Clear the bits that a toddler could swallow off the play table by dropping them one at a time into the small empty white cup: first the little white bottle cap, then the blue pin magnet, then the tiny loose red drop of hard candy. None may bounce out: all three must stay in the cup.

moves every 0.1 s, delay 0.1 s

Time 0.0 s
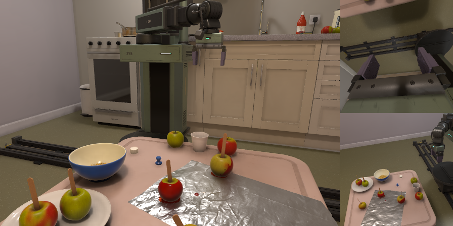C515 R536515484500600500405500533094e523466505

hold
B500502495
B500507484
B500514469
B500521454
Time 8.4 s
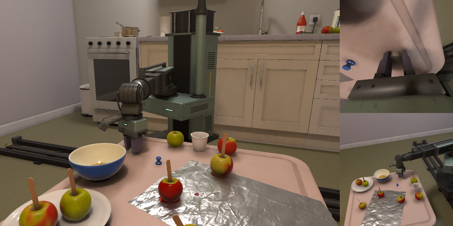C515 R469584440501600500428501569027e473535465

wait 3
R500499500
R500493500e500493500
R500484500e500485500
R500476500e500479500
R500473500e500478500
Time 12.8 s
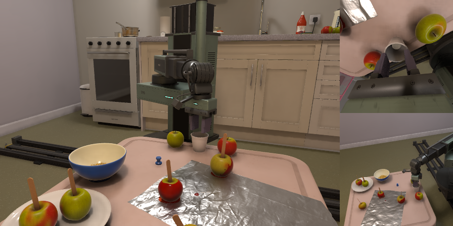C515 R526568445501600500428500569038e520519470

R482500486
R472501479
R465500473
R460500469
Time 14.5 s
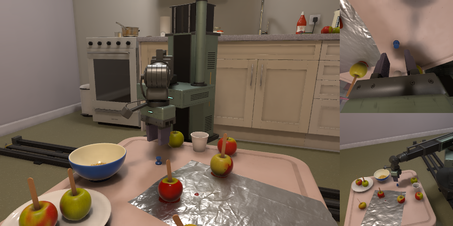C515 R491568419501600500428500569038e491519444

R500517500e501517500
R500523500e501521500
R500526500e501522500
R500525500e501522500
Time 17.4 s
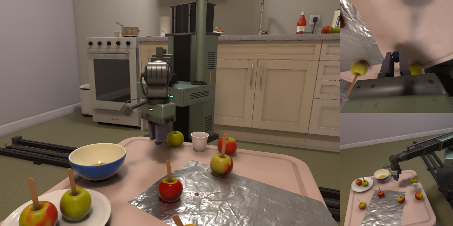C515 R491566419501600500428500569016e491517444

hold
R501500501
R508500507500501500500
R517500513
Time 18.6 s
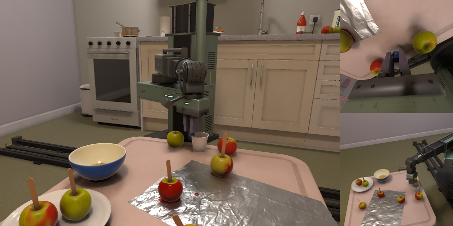C515 R520567441500600500431500573016e515518466

R511500508
R505500504
hold
hold
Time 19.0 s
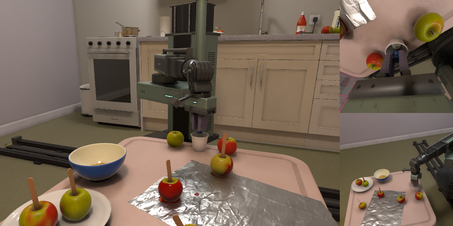C515 R525567445501600501432500574016e519518469

hold
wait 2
R500504500e500504501
R500509500e500509501
R500510500e500510501
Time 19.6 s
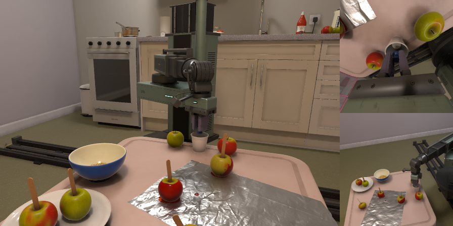C515 R526567445501600501432500574016e519518469

R500506500e500506501
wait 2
R500500500500500500510
R500500500500500500508
hold
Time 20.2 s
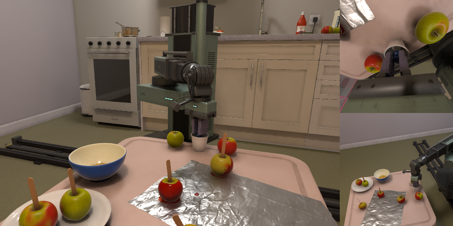C515 R526570445501600501432500574016e519521469

hold
hold
hold
hold
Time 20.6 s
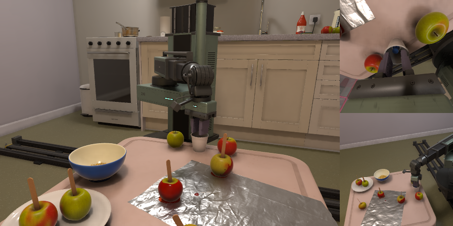C515 R526570445501600501432500574024e519521469

hold
R499500490500501500496
R497500477
R494500465500502500500
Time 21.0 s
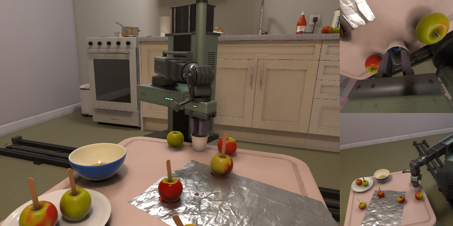C515 R525570444501600501433500574024e519521468

R491500456
R489500449499502500500
R489500447499502500500
R489500447500502500500
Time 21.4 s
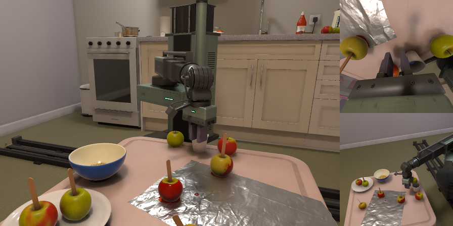C515 R522570425501600501435500576020e517521449

R490500447500502501500
R491500446499502501500
R493500446499502500500
R495500451500503500500
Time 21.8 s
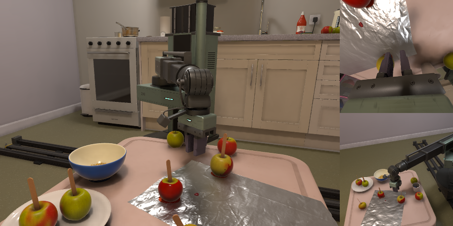C515 R518570401500600501437500578020e514521425

R497500457
R500500466499502500500
R501500476
R501500487
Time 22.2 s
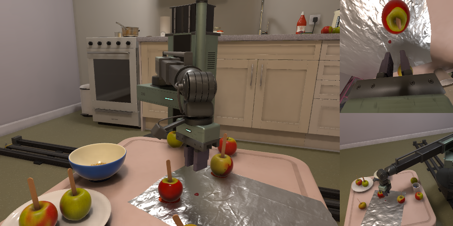C515 R516570382500600501440500580020e513521406

R500500494
R500500498
R500500499
hold
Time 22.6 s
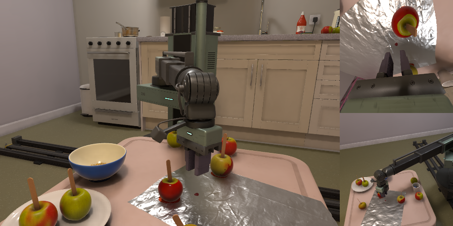C515 R517570378500600500440500580020e514521403

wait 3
R500502500
R500509500e500509500
R500517500e500517500
R500524500e500521500
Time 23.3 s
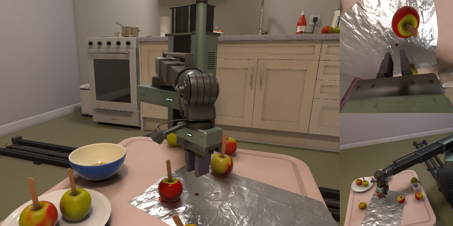C515 R517571378500600500440500580020e514523403

R500526500e500522500
R500525500e500522500
R500521500e500521500
R500513500e500513500
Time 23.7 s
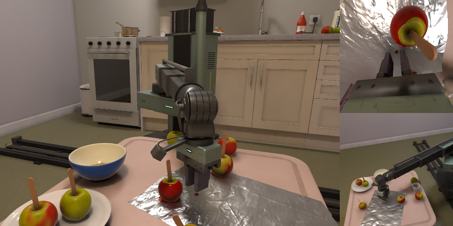C515 R517581378500600500440500580020e514533403

hold
hold
hold
hold
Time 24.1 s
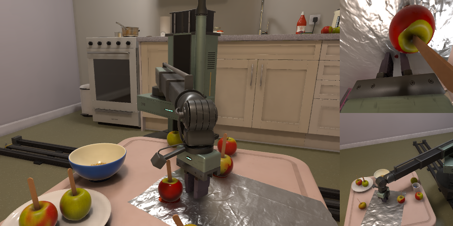C515 R517585378500600500440500580020e514536403

hold
R500501500
R500502500
R500503500
R500503500
R500503500
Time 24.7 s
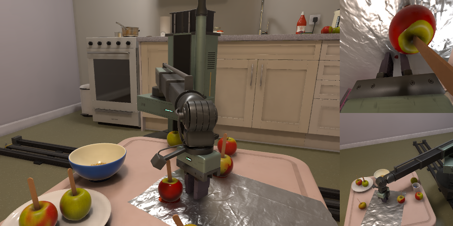C515 R517585378500600500440500580020e514537403

R500502500
R500500500
hold
hold
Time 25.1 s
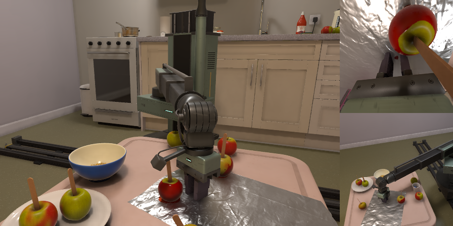C515 R517586378500600500440500580020e514537402

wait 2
R500500500500500500490
R500500500500500500490
R500500500500500500490
R500500500500500500497
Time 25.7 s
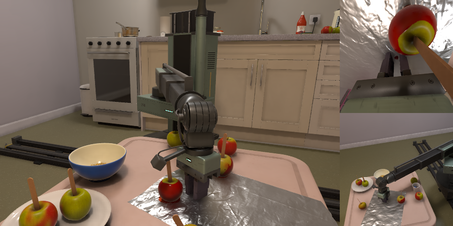C515 R517586378500600500440500580010e514537403

hold
hold
hold
hold
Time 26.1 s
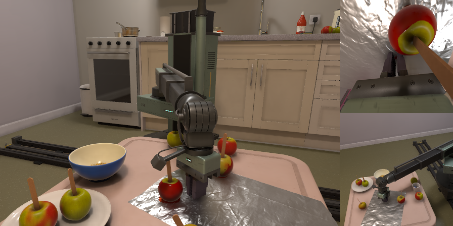C515 R517586378500600500440500580008e514537403

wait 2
R500499500
R500493500e500493500
R500484500e500485500
R500477500e500479500
R500474500e500478500
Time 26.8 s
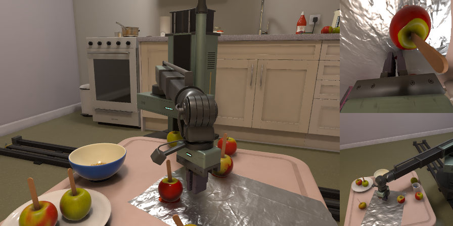C515 R517580378500600500440500580008e514531403

R500473500e500478500
R500475500e500478500
R500480500e500480500
R500489500e500489500
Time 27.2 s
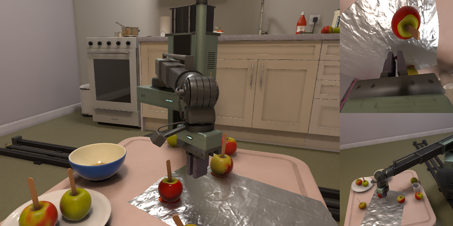C515 R517571378500600500440500580008e514523403

hold
hold
hold
hold
R501500510
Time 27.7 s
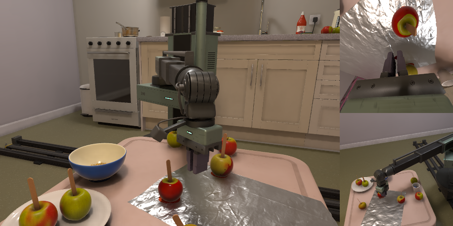C515 R517569378500600500440500580008e514521403

R503500523
R504500536
R504500545
R504500551
